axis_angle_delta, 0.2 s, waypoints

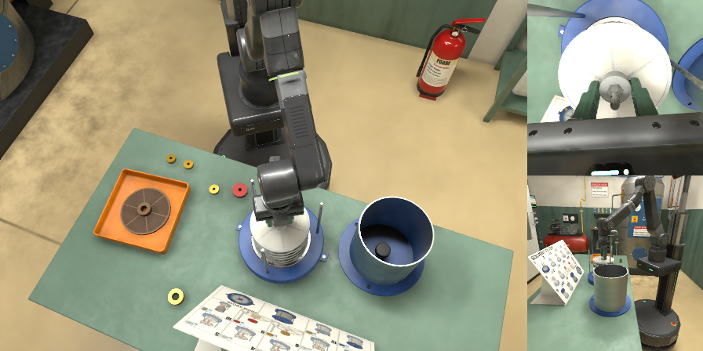R 539 -55 172, 0 0 -100, 6 100 0, 40. Base. Camera 917 -111 1170, -45 4 -89, 20 98 -6

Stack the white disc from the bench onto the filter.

position: 0.0 0.0 -0.1; rotation: -0.39 0.89 -0.25 0.1; gripper: 5.6
base: 0.0 0.0 0.0
